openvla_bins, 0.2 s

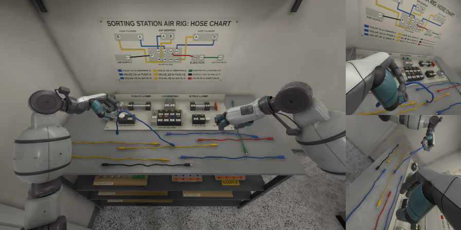R 254 50 611, 5 40 92, -100 -4 7, 44, tips 21 26 153, 34 91 154, 9 91 154. L -242 -3 622, 76 55 36, -8 62 -78, 0, tips 24 -47 134, 28 -65 136, 9 -56 78. Base. Head 0 45. Camera 663, 0 -71 -71

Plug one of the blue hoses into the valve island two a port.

128 128 128 128 128 128 95 128 128 128 128 128 128 128 128 128 142 118 111 122 144 112 0 128 128 128 128 128 128 128 128 128 128 128 128 128 128
